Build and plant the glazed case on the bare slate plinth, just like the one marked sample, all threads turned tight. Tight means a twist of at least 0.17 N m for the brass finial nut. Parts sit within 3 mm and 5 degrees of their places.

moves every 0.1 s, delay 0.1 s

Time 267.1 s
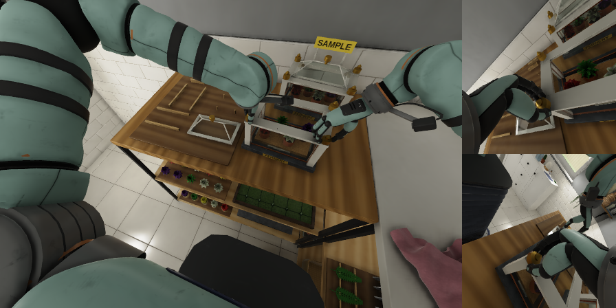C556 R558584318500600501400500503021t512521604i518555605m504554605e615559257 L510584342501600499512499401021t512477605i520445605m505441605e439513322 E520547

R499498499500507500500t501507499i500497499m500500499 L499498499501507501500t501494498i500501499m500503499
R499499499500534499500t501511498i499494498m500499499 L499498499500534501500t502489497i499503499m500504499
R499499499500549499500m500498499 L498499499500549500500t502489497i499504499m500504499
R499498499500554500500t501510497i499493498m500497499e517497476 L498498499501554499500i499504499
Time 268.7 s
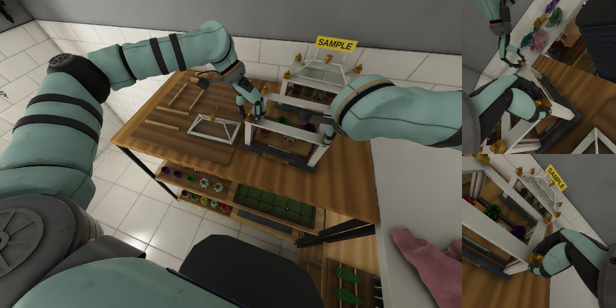C556 R558584318500600499551501586019t510523604i517555605m503554605e611537263 L509584342500600500407500537018t514475604i520445605m505444605e424539324 E520547

R500499499501446500500t500498500i500502500m500501499 L500499499500446500500t500502500i500498500m500498500
R500499500501446500500i500502500m500501500 L499499499500447499500m500498500
R500499500500447500500 L499499498500448499500i499499500m500499500
R501499500500447500500i500500499 L500498499501447500500i499499500m500501500
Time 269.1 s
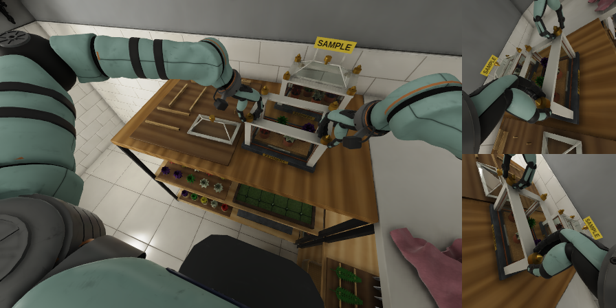C556 R558584318501600499472501596023t510521604i517557605m503556605e621552251 L509584342499600499409499458023t514478604i520443605m505441605e416529321 E520547

R501499501500446501500i500499500 L501498500501446500500i499499500e529481506
R500499501500445501500t501499500m500501500e489516514 L501498500501446500500m500502500
R499498500500446501500t503502500i500498500m500496500 L500498500501446500500t499496500i500499500m500503500
R499498499500446501500t502501500i500497500 L499498500501445501500m500504500
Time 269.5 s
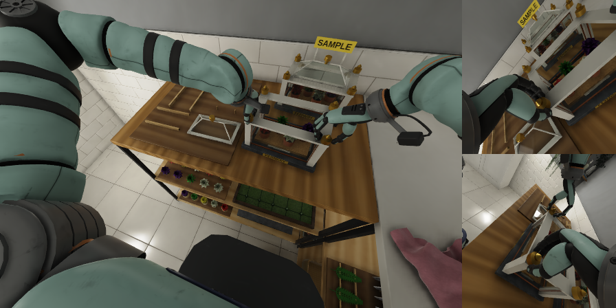C556 R559584319501600500410501544024t510520604i517557605m503556605e619558251 L509584342501600499469499405023t514478604i519442605m505443605e427520322 E520547

R499498499500454500500t502500500i500496500 L499498499501454501500t499498500m500504500
R499498499500475500500 L500498499502476501500m500499500
Rt501503500i500499500 L500498499501493501500t501494499i500502500m500500499
Rt501508499i500497499 Lt502490497i500504499m500502498
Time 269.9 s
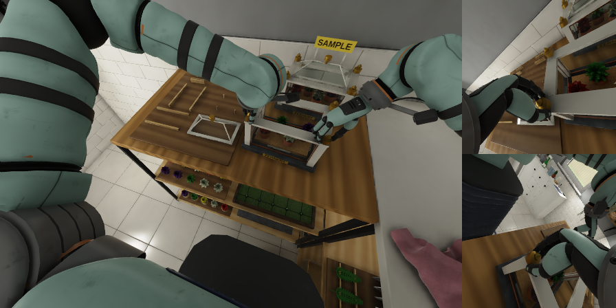C556 R558584318499600500400499493021t513520604i517555605m503552605e613558260 L509584342501600500522500402022t512478605i520441605m505445605e444512322 E520547

R499499499t501512497i500495498m500498499 L499498499500500501500t502488497i500505499m500504499
Rt500508499i500496499m500499500
Rt500505499i500497499 Lm500504499
R499499499500508500500t500506499i500496499 L500498500500509500500
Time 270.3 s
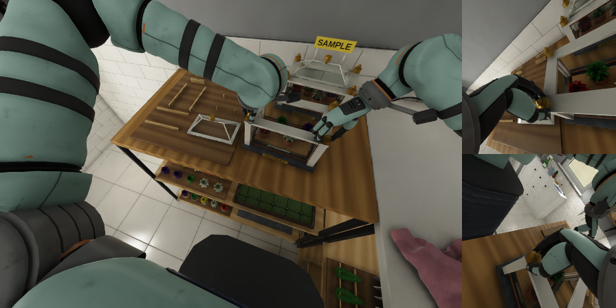C556 R558584318500600500400500493018t513522604i518555605m503552605e612558260 L509584342500600500522500402018t511476604i520444604m505446604e445512322 E520547

R499499499500530499500 L500499500500530500500t502489497
R500499499500547499500t501509498i500494499m500497499 L500499499500547500500
R500498498501553500500t502509498e518499474 L499498499500554500500
R500499498501554501500t503511498i500494499 L499499499500555500500e455522495
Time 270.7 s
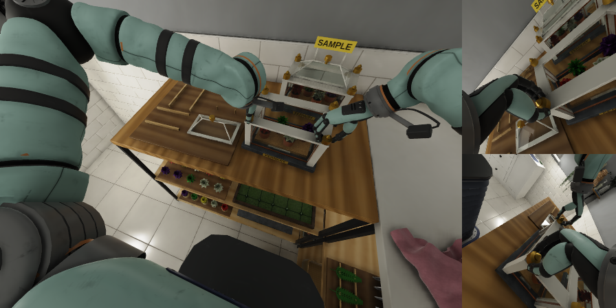C556 R559584318502600500410502543017t511523604i518554605m503551605e618557253 L510584342500600500472499404017t512475604i520444605m505445604e434518323 E520547

R499499498501554501500t504511497 L500499499500555499500
R499499498501554501500 L500499498499555499500
R499499498501553501500t505511497 L499499499500553499500
R499499498501552501500t506511497 L500499499500552499500
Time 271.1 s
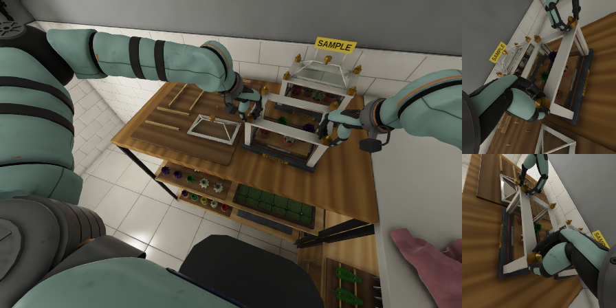C556 R559584318501600499470501595016t510523604i518553605m503551605e622552248 L509584342499600499410499457017t512474604i520444605m505445604e418526320 E520547

R498498499501553500500 L500498499500553499500
R498498499500555500500 L500498499500554499500
R498498499500555500500 L500499498500555500500
R498498499501540499500t504507499i499496499 L500498497500541500500t500494498m500503499
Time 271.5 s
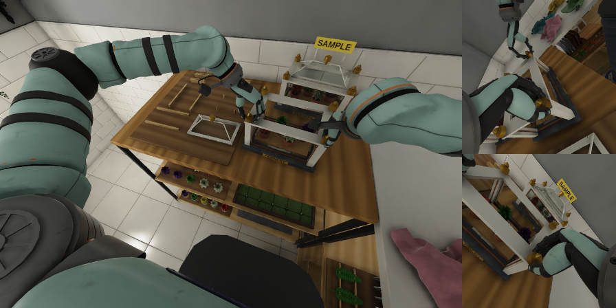C556 R559584318499600500550501587016t510524604i518554605m503552605e615542259 L509584342500600500407500536017t513475604i520444605m505445604e420536323 E520547

R498498499500499498500t501502500i500499500m500499500 L500498497500499500500t500498500i500501500m500501500
R498498499499463499500t500499500i500501500m500501500e521537480 L500498497501462501500t500501500i500499500m500499500e478486492
R499499498500448500500t500499500i501501500m500501500 L499498497501449501500i500498500m500498500
R500499498501445500500t500498500i500502500m500501500 L499499498500446500500t501501500i500497500m500497500
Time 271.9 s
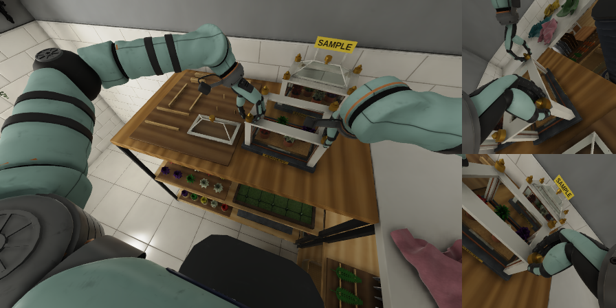C556 R558584318500600499536501593019t510522604i518555606m502554606e614541261 L509584342499600500402499521020t511477605i520444605m505445605e421536323 E520547

R500499499501446500500t500497500i500502500m500502500 L499499498500447500500i500498500
R500499500500447500500t500498500i500502500m500502499 L499499498501448500500i500501500
R500499501500447500500m501501499 L500499499501447500500
R501499501500447500500m501503500 L500498500501446500500
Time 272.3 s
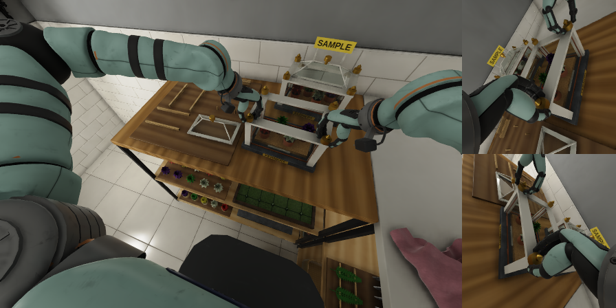C556 R558584318501600499447501585024t510520604i518558606m502556605e622554248 L509584342499600499423499436022t512477604i520443605m505442605e419523321 E520547

R501499500500446501500t501500500 L500498501501445500500m500501500
R499499500500446501500t503504500i499495499m500497500e485514521 L500498501502445500500t501497500i500498501m500499501e548477505
R499499500500446500500t503505500i499494500m500495500 L500498500502445501500t501497499i500499500m500500501
R499499499500451500500t502505500 L499498500502451501500t501492498i499501500m500502500
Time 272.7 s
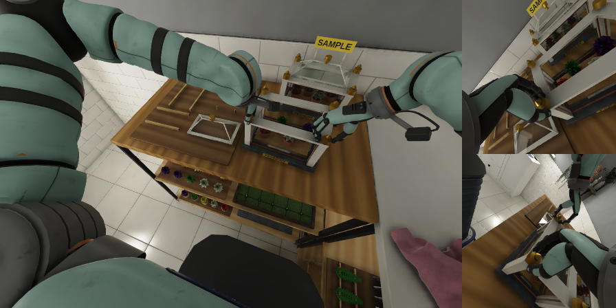C556 R559584318500600500404500529022t512521604i518556605m503556605e618558252 L510584342501600498486498401022t512477605i520443605m505442605e432516322 E520547

R499498500500471500500t501502500i500499500m500501500 L499498500502471501500t501489497i499504499m500505499
R498499499500496499500t500506498i500496498m500501499 L498498500502495501500
R498499499499524499500t500510497i500493497m500500499 L498498500501524501500
R499499499499545499500 L499498500501545500500
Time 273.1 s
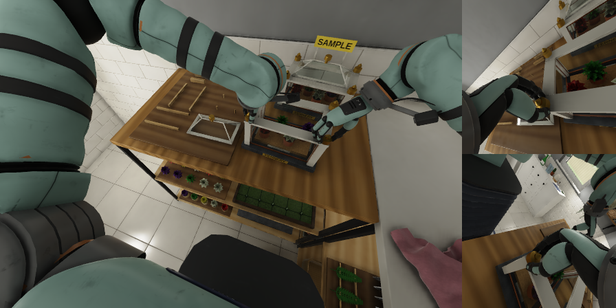C556 R558584318500600500400500502019t513523604i518555605m503554605e613558259 L509584342500600499513499401018t512474604i520444605m505443605e444510321 E520547

R499499499500553500500t501510497m500497499 L498498500501553499500
R499499499501554500500e515494478 L497499500501554499500
R499498499501554500500t503510498i499494499 L498499501501555500500
R499498499501554501500t504510498 L498499500500555500500
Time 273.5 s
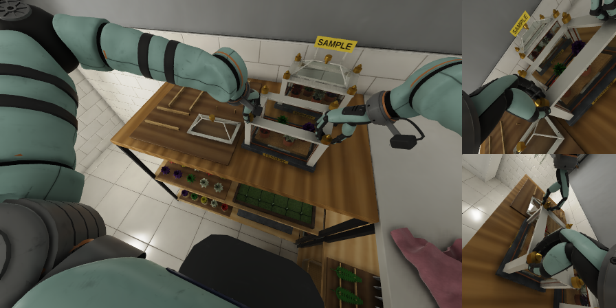C556 R559584318501600499431501573016t510524604i518554605m503553604e621556249 L510584341499600499438499421017t514473604i519444604m505443605e424521322 E520547

R499499499501553501500 L499499501500553499500
R499499499501552500500 L499499501500552498500e494525503
R499499499500553500500 L499499501500553499500
R499499500500554500500 L500499501500554499500t498491498
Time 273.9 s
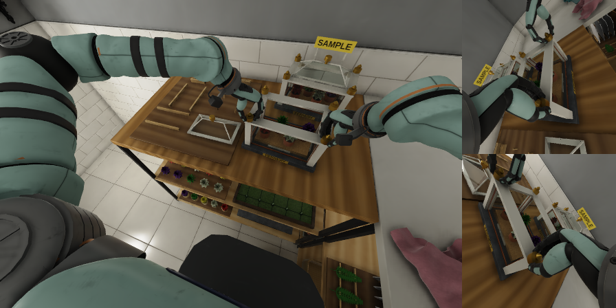C556 R559584318500600500506500600016t510524604i518554605m503553604e620548252 L509584342499600500400499491017t514474604i519445604m505443605e417529321 E520547

R498499499500555499500 L501499500500555499500
R499498499500547498500t504507499i500495499m500499500 L501498500500547499500t498493498i500502500
R499498500500508498500t502502500i500498500m500499500 L501498499500509500500t499497499i500501500m500501500
R499499499500467499500t500499500i500501500m500500499 L501499498500468501500t500500499i500499500m500499500
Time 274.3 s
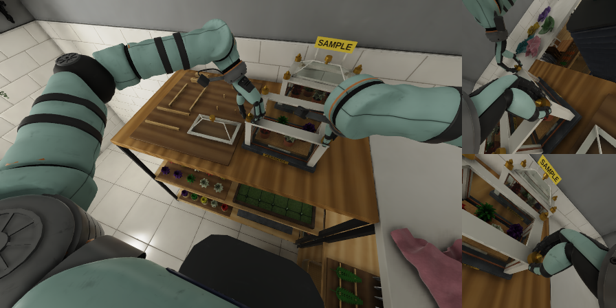C556 R559584318500600500567500574017t509524604i518554605m503554605e609534265 L509584342501600500417501556017t515474604i520445605m505444605e426539325 E520547

R500499498500449500500t500499500m500501500e528545469 L501499498501449501500t500501500i500498500m500498500
R501499498500446500500t500498500i500502500m500501500 L500499499501446500500t501501500m500498500
R501499499500446500500t500498500i500502500m500501500 L500499499500447500500
R500499500501447500500 L500499498500448500500
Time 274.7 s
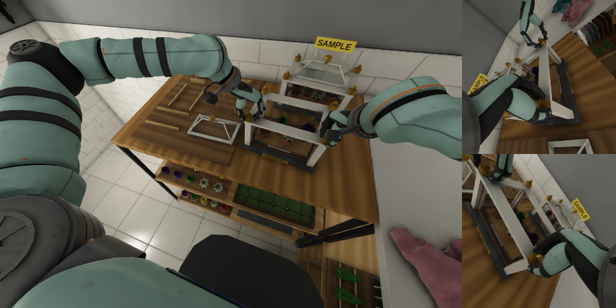C556 R558584318500600499500501600021t510522604i518556606m503556605e618548254 L509584342499600500401499484022t514477604i520443605m505442605e417532322 E520547

R501499501501447500500 L500499499501448500500
R501499501500446500500 L500499500501446500500
R501500500500446500500e492517509 L500499500501445500500e535481506
R500499500500446501500t503501500i500497500m501499501 L500498500501445500500t498499500m500501500
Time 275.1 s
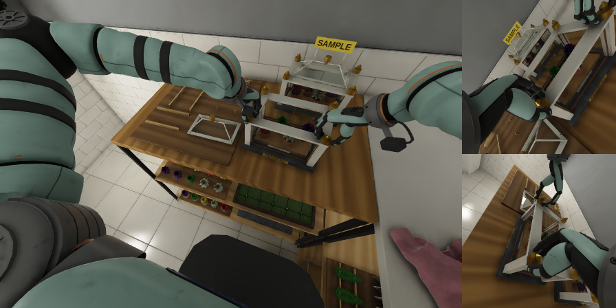C556 R559584319501600500427501568023t510520604i518558605m503556604e621555248 L510584342500600498443499418022t515477604i520443605m506441605e421523322 E520547

R499499500499446501500i500494500m501496501 L500498501501446501500t498497500i500503500m500504500
R499499500500448500500i500497500m501498501 L499498501502448501500
R499499499500466500500t501506499i500498499m500500499 L499498500502466502500t499500500m500504501
R499499499500490500500t500510498i500495498m500500499 L499498499502490502500t501497499i500498500m500499500
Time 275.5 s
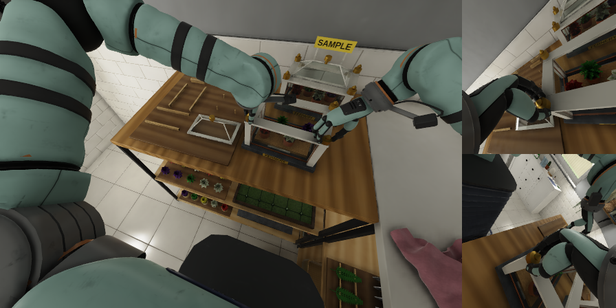C556 R558584318499600501400500498021t513521604i518556606m504554606e614558258 L510584342501600499517499401020t512477605i520445605m506444605e441513322 E520547

R499499499500519499500t500513497i499493498m500499499 L499498499501519501500t503492498i499500500m500500499
R499499498500542499500 L499499499500542500500t503488497i499502500m500502499
R499499498500552500500i499493498e518500474 L498499499500552500500i500504499m500504499
R499499500500554500500t503511497m500498499 L498499500501555500500i500505499e453522497
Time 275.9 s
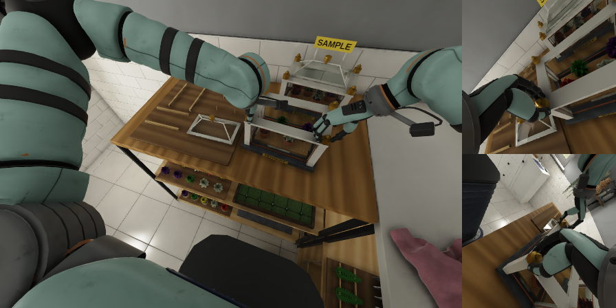C556 R559584318501600500406501535018t510523604i518555605m503554605e617557254 L510584342500600499480499402019t513474604i519443605m505443605e435516323 E520547

R499499500501554500500 L499499500501555500500t500491498m500506498
R499499499501554501500t504511497 L499499500500555500500
R499499499501553501500 L499499500499554500500
R499498499501552500500 L499499500500552499500
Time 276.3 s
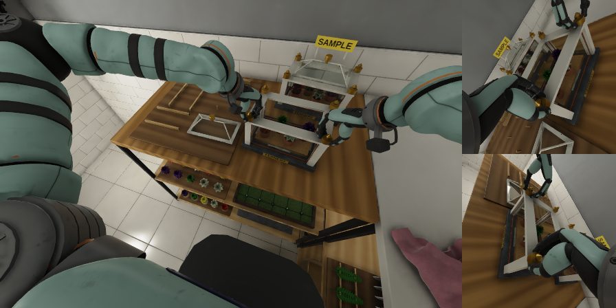C556 R559584318500600500463501593018t510523604i518554605m503554604e622552247 L509584342498600500414499450018t514474604i520444605m505443605e418524320 E520547

R499498499500553500500 L500499500500552499500
R499498499500554500500 L500499500500554499500
R499498499500554499500 L500499499499555499500
R499498499500552499500 L500498499499553500500t497491497
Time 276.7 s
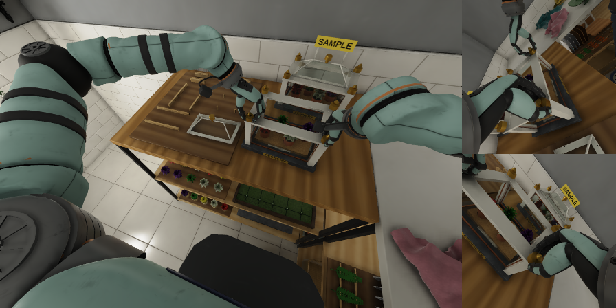C556 R559584318499600500542501591018t511524604i518554605m503554604e616542258 L509584342500600500404499528017t515474605i520445605m505444605e419533322 E520547

R500498499500535498500 L501498499500536500500
R500498499500514498500 L501499498500514500500
L501498498
hold
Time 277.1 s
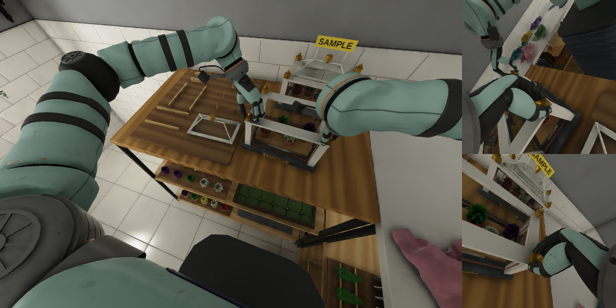C556 R559584318500600501576499565018t511524604i518555605m503555605e606530267 L509584342501600500424501565016t516474604i520446605m505444605e429539326 E520547

Rt503506499i500495499 Lt495492498i500502500m500503499
Rt501503500i500498500m500499500 Lt498497499i500501500m500501500
R500497499t500499500i500501500m500501500 Lt500501500i500499500m500499500
Re502507500
Rt500498500i500502500m500502500 L500498499t500501500i500498500m500498500
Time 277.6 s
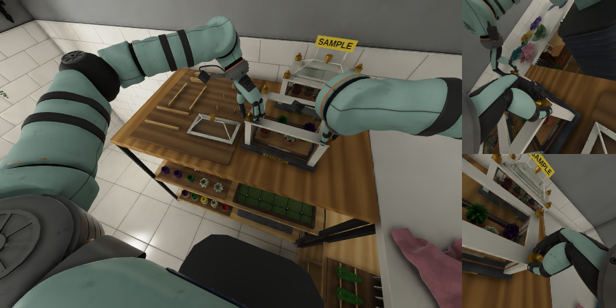C556 R559583318501600500576499565020t511523604i518556605m503556605e606529267 L509584342500600500424500565018t516476605i520445605m505444605e429539326 E520547

Ri500502500m500502500 Lt499502500i500497500m500497500
Li500497500
Li500499500m500499500
Rt501499500m500501500 Lt499503500
R501499498t501498500i500501500 Lt498503500i500499500
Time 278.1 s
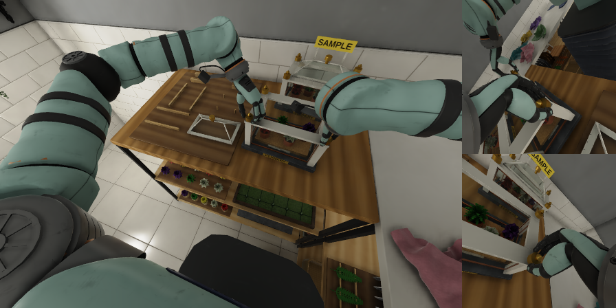C556 R559584318501600500576499565023t511522604i518558605m503558605e606531267 L509584342500600500424500565023t516478605i520442605m505441605e429539326 E520547

R501499496500498500500t501501500i500498500m500499500 L501499499500499500500t497498500i500500501m500501500
R500499497500483500500t501504500i500495500m500496500 L501499499500484500500t498495500i500503500m500504500
R500499498500466500500 L501499499500466500500i500504500
R501499498500472500500t501504500i499500500m500496500 L500498498500471500500t499500500i500505500m500504501e482490494
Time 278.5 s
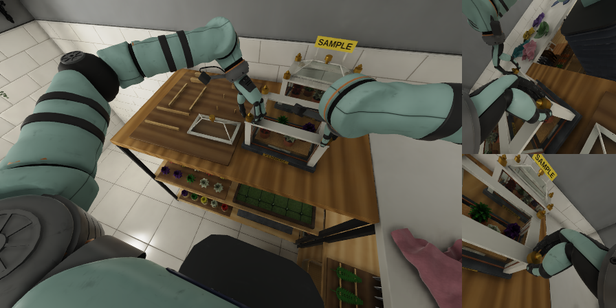C556 R559584317501600500568500573022t512522604i518557605m503557605e609534265 L510584342500600500418500557023t513478605i520442605m505442605e427538325 E520547

R501499498501488500500t500501500i499498499m501500500 L500498498500488499500t500498499i500499500m500499500
R500499499t500505499i499494499m501500500 Lt501494498i500501499m500501499
Rt500506498i500492498m500499499 Lt502488497i499502499m500503498
Rt499505499i500495499 Lt501493498m500502499
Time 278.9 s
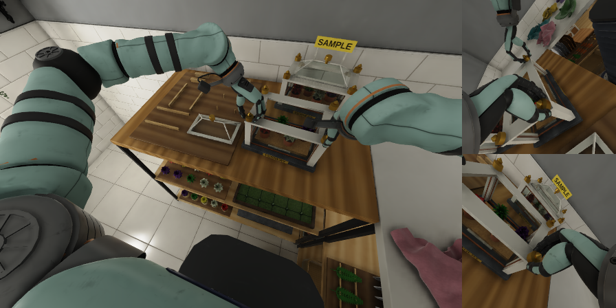C556 R559584318501600501547499588020t513523604i518556606m504555605e614541261 L510584342500600500406501534020t512477604i520445605m505444605e422536324 E520547

R500498498500501500500t500504499m500499500 L500498498501501500500t501495499
R500499498500508500500t500505499 L501498498501508500500t501494499m500502499
R500499499500518500500t500506499i500495499 L500498498500518501500t501493498i500503499m500503499
R500498499500523500500t500506498i500494498m500499499 L500499498500523501500t500492498
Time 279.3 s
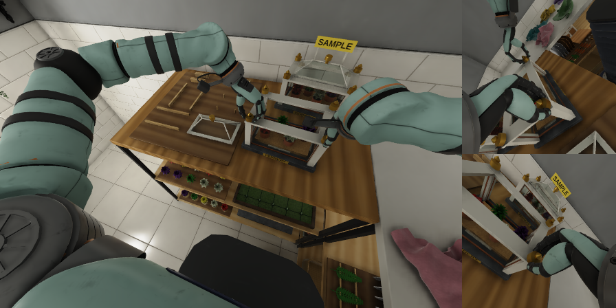C556 R559584317500600501552499586019t512523604i518556606m503555605e613539262 L509584342501600500408500539019t513476604i520445605m505444605e422536324 E520547

R500498498500523500500t501507498i499493498m500497499 L500499499500523500500t500491498i500503499m500503499
R500498498500515500500 L501498499500515500500t499490497i500503499m500504499
R500498498500506500500t502508498 L501498498500506500500i499504499
Rt502507499
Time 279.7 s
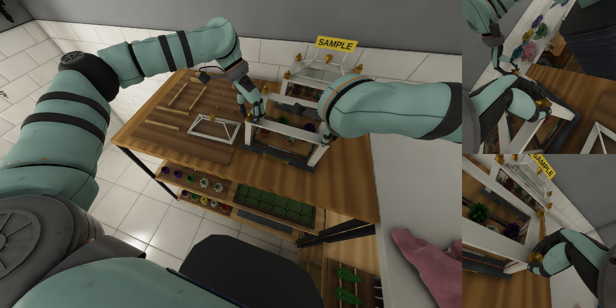C556 R559584317501600500575499566018t512524604i518555605m503555605e607531267 L509584342500600500424500565017t515475604i520445605m505444605e429539325 E520547

Rt502508498
Rt501507499i500494499
Rt500503500i500497500m500499500
Rt500499500i500500499m500501500
Ri500501500 Lt497490498
Rt500498500i500502500m500502500
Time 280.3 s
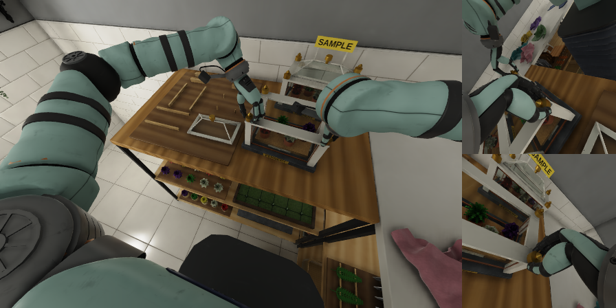C556 R559584317501600500576499565020t512523605i518556606m503555605e606530267 L509584342500600500424500565017t515475604i519446605m505445605e429539326 E520547

Rt500498500i500502500m500502500
Rm500502500
R501498499
hold
Rt500499500m500501500
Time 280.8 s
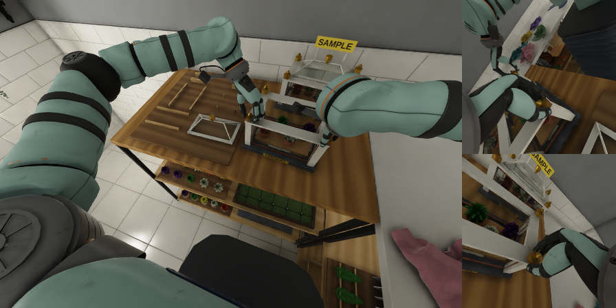C556 R559584317501600500576499565024t512521604i518559605m503558605e606530267 L509584342500600500424500565017t514475605i519446605m505445605e429539326 E520547

R500499499500498500500t501499500i499500500
R500500499500481500500 Lt497490497i500503500
R500499498500460501500
R502499498500449501500
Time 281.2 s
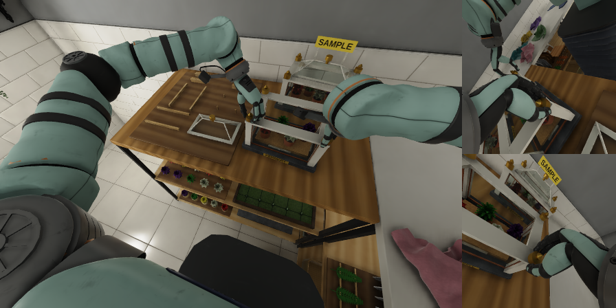C556 R559584317500600500561500580026t513520604i518559605m503559605e609534265 L510584342501600500424501565017t514475605i520446605m505445605e429539326 E520547

R503499499500445500500
R502499499501445500500
R501499499501445500500e513527474
R500499499500445500500
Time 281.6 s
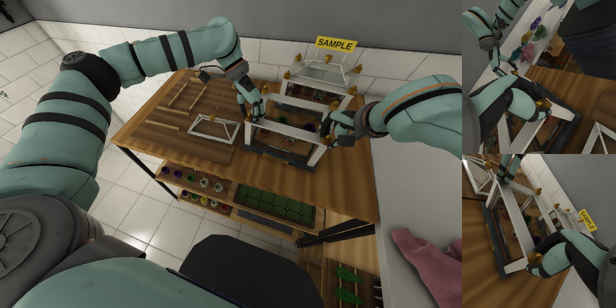C556 R559584317501600499483501598026t513520604i517559605m503559605e621549251 L509584342500600500424500565017t513475605i520446605m506445605e429539326 E520547

R501499500500446501500i501500500
R501499500500446501500
R500499500500446501500t500501500i500498500m500498500e487514518
R500499500500446501500t500505500i500495500m500495500 Lt496490497i500502499
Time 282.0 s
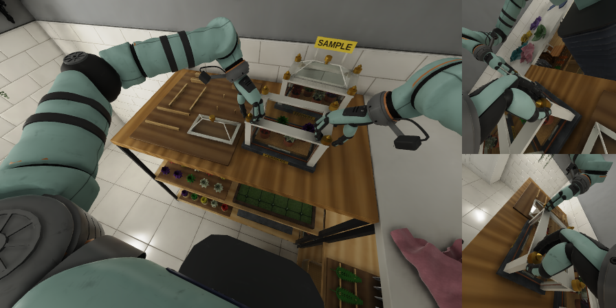C556 R559584318501600500415501553026t513520604i518559605m503559605e621556249 L509584342500600500424500565017t513475605i520446605m506445605e429539326 E520547

R500499499500447500500m500495500
R499499499500464500500i500495500m500495500
R499499499500488500500t500502500i500499500m500500499
R500499499499517499500t499507498i500497499m500499499
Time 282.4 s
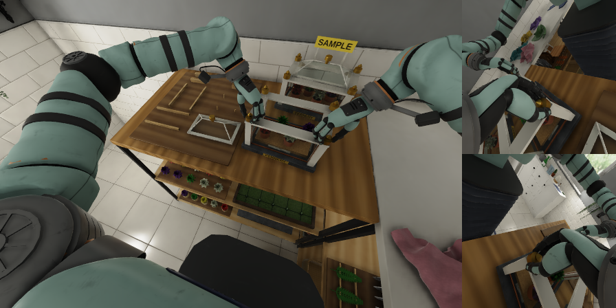C556 R559584318500600501400500493019t514522605i518554606m503554605e614558259 L509584342500600500424500565017t513475605i520446605m506445605e429539326 E520547

R501499499499541499500t499511497i500495498m500499499
R501499498500551500500t500512496
R501499499501554500500t501512497i499494498m500496499e516496476
R500499499501554500500
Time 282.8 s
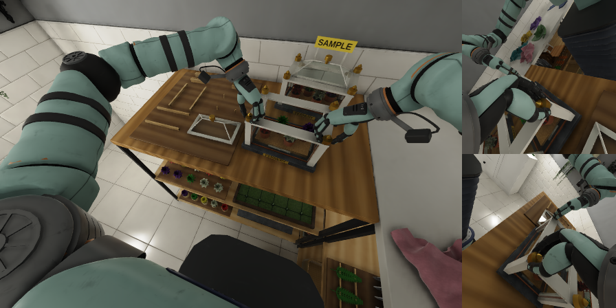C556 R559584318501600499414501552017t512524604i519554605m503555605e619557251 L509584342500600500424500565017t512475605i520446605m506445605e429539326 E520547

R500499499501554501500t502510498
R501499499501554501500
R501499499501554500500
R500499498501554500500
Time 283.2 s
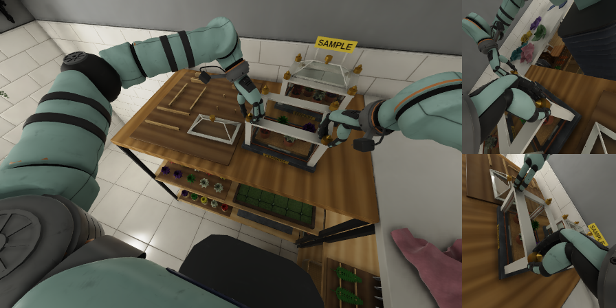C556 R559584318500600499481501598017t512524604i518554605m503555605e622551248 L509584342500600500424500565017t512475605i520446605m506445605e429539326 E520547

R500499498500555500500
R501499498500554499500
R501498498500552499500
R501498498500536499500
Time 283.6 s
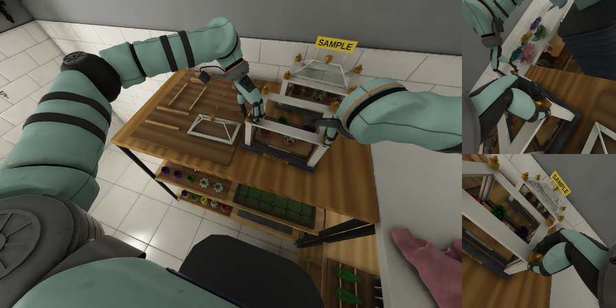C556 R559584318499600500559500580017t512525604i518555605m503555605e613539261 L510584342500600500424501565017t512475604i520446605m506444605e429539326 E520547

R502498498500514498500
hold
hold
Rt502508498
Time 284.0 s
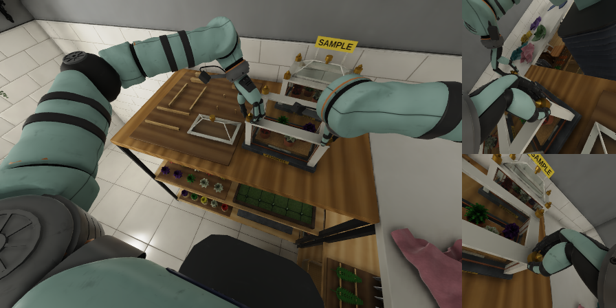C556 R559584318500600501576499565017t512525604i518555605m503554605e607530267 L510584342500600500424501565017t512475604i520446605m506444605e429539326 E520547

R501498498499500500500t501503499i500497499m500498499
Rt499500500i500501500m500501500
Rt500499500
Rt500498500i500502500m500502500
R501498498t500498500i500502500m500503500 Lt498490497
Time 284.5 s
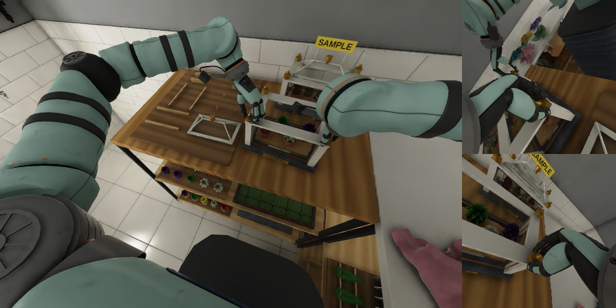C556 R559584318500600500576500565022t512522605i519557605m503557605e607530267 L509584342500600500424500565017t512475604i520446605m506444605e429539326 E520547

Rt500497500i500503500m500503500
hold
Rt500498500
Ri499500500
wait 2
R501499498500499500500t501502500i500498500m501498500
R500500498500484500500t501505500i500495500m501495500e514521491
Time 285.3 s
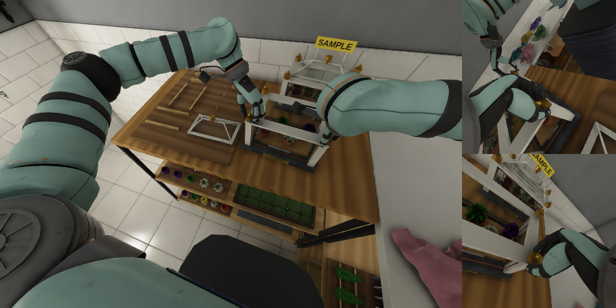C556 R559584318500600500576500566026t512520604i518559605m503559605e607530267 L509584342500600500424500565017t512475604i520446605m506444605e429539326 E520547

R500499499500466500500
R503498499501471500500t500505500i499500500m500499500
R502499498501488500500t500502499i499498499m500499499
Rt500507498i500496499m500499499
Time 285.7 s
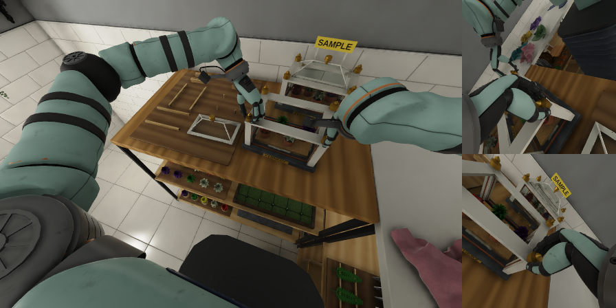C556 R559584318500600500548499588020t513523605i518557606m504556605e613540261 L509584342500600500424500565017t512475604i520446605m506445605e429539326 E520547

Rt500510497i500492498m500497499
Ri500493498
Rt500510497i500493498m500496499
R501498499500508500500m500497499
R501498499500518500500
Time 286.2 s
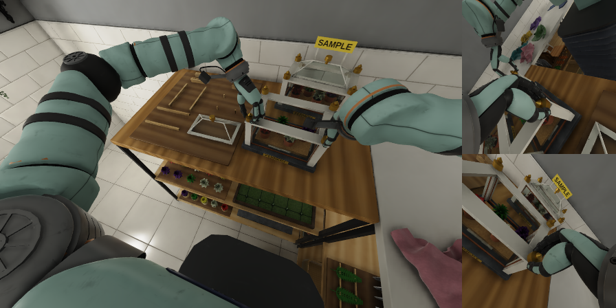C556 R559584318501600500547499588018t513524604i518556605m504555605e614541261 L509584342500600500424500565017t512475604i520446605m506445605e429539326 E520547

R500498499500523500500t500507498i499496499m500499499
R501498499500523500500 Lt499490497
R501498498500515500500t502507498m500497499
R501498498501506500500t503507499
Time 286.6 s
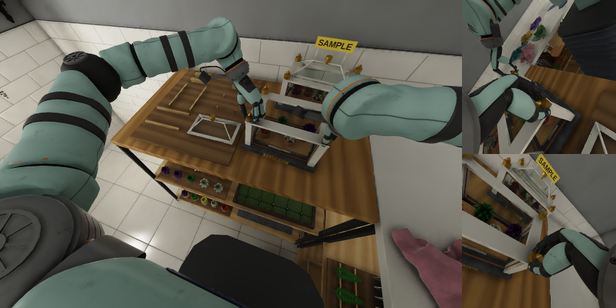C556 R559584318500600500572500569018t511524604i518555605m503555605e608532266 L510584342500600500424501565017t513475604i520446605m506444605e429539326 E520547

Rt503508498i499495499
Rt503509498i499494499
Rt502508498i499495499 Lt499492498
Rt501503499i500498499m500499499 Lt500497499i500501500m500502500
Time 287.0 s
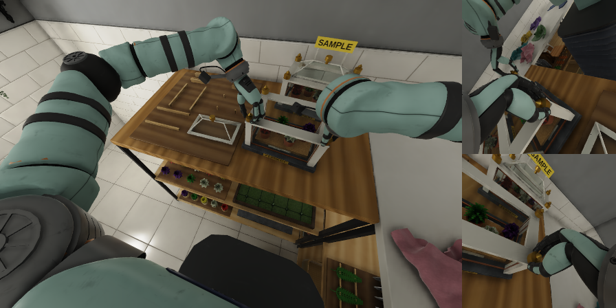C556 R559584318501600501576499565018t512524604i518555605m503555605e607531267 L509584342500600500424501565017t513475604i520446605m506444605e429539326 E520547

Rt500499500i500501500m500501500 Lt500501500i500499500m500499500
R501498498t500499500 Lt500501500
Rt500498500i500502500m500502500 L501498499t499501500i500498500m500498500
Rt500498500i500502500m500503500 Lt499502500i500497500m500497500
Rm500502500 Lm500498500
hold
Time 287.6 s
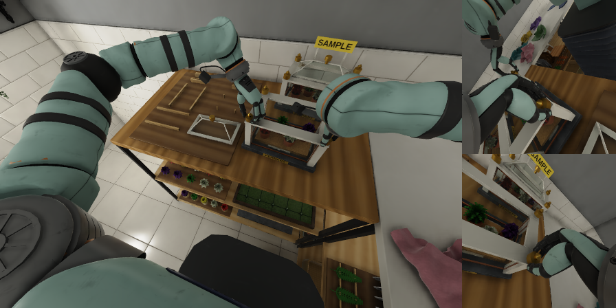C556 R559584318501600501576499565023t512522604i518558605m503557605e606531267 L510584342500600500424500565022t513478605i520444605m506442605e429539326 E520547

Rt500499500m500501500
Rt501499500
R498499499499498500500i499500500 L500499500500498500500
R498499499499481500500t501499500 L500499501500481500500
R499499498500460501500t501501500i499498500m500499500e528543476 L499499500501460501500t500498500m500501500
